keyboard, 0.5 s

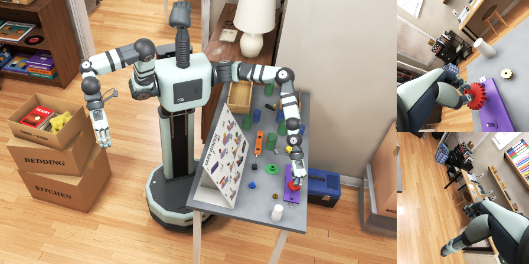R -346 976 947, 0 100 0, 32 0 -95, 81, tips 13 -10 103, 18 89 104, 3 90 105, -11 90 102. L 463 1291 968, 7 99 -8, -17 9 98, 6, tips 13 -29 104, 20 -47 105, 5 -48 105, -9 -36 47. Base. Camera 1382, 1 71 71, 100 -1 0

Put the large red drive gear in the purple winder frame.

L> f4 x6 index -1 1 0
